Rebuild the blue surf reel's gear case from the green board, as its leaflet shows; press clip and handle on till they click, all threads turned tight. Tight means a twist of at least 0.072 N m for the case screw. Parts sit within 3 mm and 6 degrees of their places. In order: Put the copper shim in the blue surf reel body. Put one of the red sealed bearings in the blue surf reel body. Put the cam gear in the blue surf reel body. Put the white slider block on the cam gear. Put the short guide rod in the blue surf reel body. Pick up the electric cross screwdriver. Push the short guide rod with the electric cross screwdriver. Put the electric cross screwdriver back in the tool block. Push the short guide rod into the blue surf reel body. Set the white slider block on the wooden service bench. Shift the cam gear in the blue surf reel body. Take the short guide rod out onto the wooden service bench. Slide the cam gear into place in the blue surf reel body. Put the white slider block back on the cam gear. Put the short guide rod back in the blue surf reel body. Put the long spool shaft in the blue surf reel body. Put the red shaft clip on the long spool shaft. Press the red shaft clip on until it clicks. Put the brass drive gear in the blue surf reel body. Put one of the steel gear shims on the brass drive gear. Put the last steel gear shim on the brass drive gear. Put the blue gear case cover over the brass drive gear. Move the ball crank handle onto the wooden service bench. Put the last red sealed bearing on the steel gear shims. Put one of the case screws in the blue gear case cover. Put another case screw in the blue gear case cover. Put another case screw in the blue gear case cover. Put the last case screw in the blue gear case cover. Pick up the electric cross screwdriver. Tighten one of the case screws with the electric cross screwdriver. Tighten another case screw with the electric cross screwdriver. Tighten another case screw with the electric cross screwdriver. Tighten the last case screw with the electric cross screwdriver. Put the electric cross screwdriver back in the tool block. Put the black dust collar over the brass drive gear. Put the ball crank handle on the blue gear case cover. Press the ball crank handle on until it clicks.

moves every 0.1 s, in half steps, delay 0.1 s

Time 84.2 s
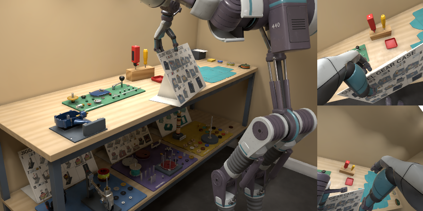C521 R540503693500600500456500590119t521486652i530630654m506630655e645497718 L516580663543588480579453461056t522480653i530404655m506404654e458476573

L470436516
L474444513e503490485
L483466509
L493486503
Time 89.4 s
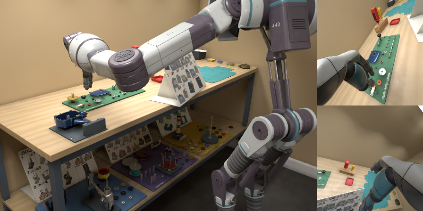C521 R540503693500600500456500590119t521486652i530630654m506630655e645496718 L414618604505600495509495401010t521457654i533427655m509427654e478564491

L491540506504508501500
L499518504
L500506502
L500502500
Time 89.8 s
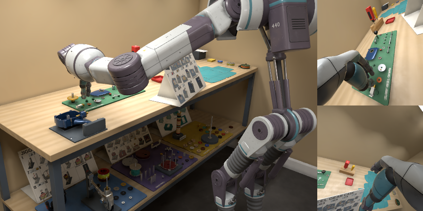C521 R540503693500600500456500590119t521486652i530630654m506630655e645496718 L411629606504600498502498400010t521457654i533427655m509427654e477568494

hold
hold
hold
hold
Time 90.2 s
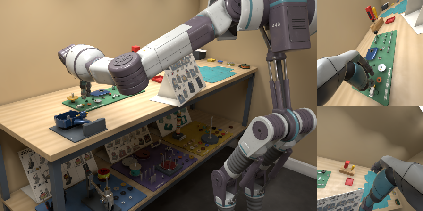C521 R540503693500600500456500590119t521486652i530630654m506630655e645496718 L411629606504600498502498400010t521457654i533427655m509427654e477568494

L513516502502502500500
L521532504
L515534503
L504524501500500500500
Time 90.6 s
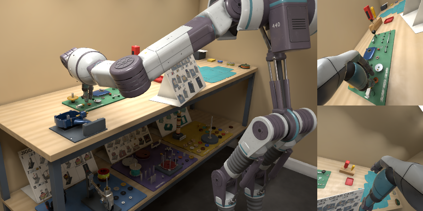C521 R540503693500600500456500590119t521486652i530630654m506630655e645496718 L414633606504600499501499400010t521457654i533427655m509427654e479570494

L500518500
L500510500
hold
hold
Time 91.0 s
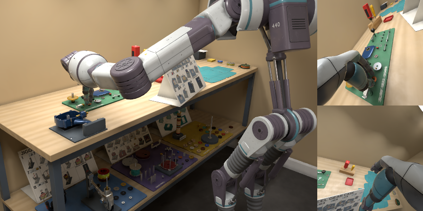C521 R540503693500600500456500590119t521486652i530630654m506630655e645496718 L414636606504600499501499400010t521457654i533427655m509427654e479572494

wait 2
L500502500
hold
L500502500
L500502500
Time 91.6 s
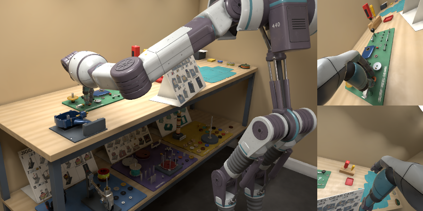C521 R540503693500600500456500590119t521486652i530630654m506630655e645496718 L414637606504600499501499400010t521457654i533427655m509427654e479572494

L500504500
hold
hold
hold
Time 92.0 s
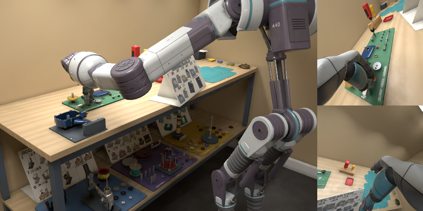C521 R540503693500600500456500590119t521486652i530630654m506630655e645496718 L414637606504600499501499400010t521457654i533427655m509427654e479572494

hold
hold
L500502500
hold
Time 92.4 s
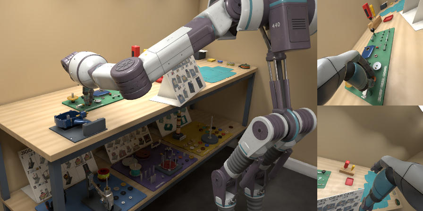C521 R540503693500600500456500590119t521486652i530630654m506630655e645496718 L414637606504600499501499400010t521457654i533427655m509427654e479572494

L500502500
L500502500
L500504500
hold
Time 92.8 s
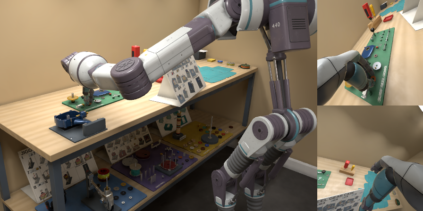C521 R540503693500600500456500590119t521486652i530630654m506630655e645496718 L414637606504600499501499400010t521457654i533427655m509427654e479572494

Li500500499
hold
hold
hold
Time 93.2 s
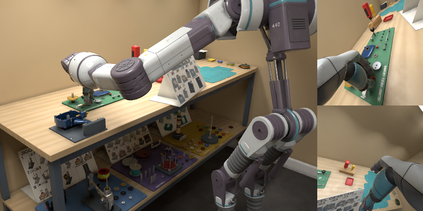C521 R540503693500600500456500590119t521486652i530630654m506630655e645496718 L414638606504600499501499400010t521457654i533427654m509427654e479572495

hold
L500500500498500498500
L500502500
hold
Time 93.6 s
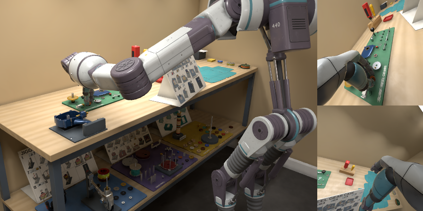C521 R540503693500600500456500590119t521486652i530630654m506630655e645496718 L414638606505600498501498400010t521457654i533427654m509427654e479572495

L500504500
hold
L500502500
L500502500
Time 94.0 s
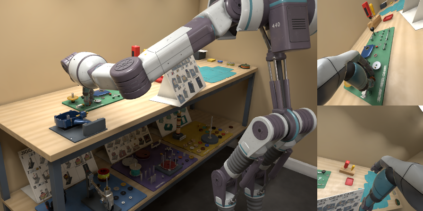C521 R540503693500600500456500590119t521486652i530630654m506630655e645496718 L414638606505600498501498400010t521457654i533427654m509427654e479572495

hold
hold
hold
hold
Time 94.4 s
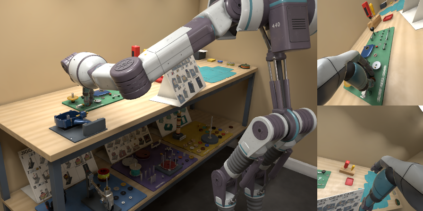C521 R540503693500600500456500590119t521486652i530630654m506630655e645496718 L414639606505600498501498400010t521457654i533427654m509427654e479572495

L500502502
L498502502502498502500t500496499i500501500m500502500
Lt500498499i500504500m500505500
hold
Lt500499500i500504500m500505500
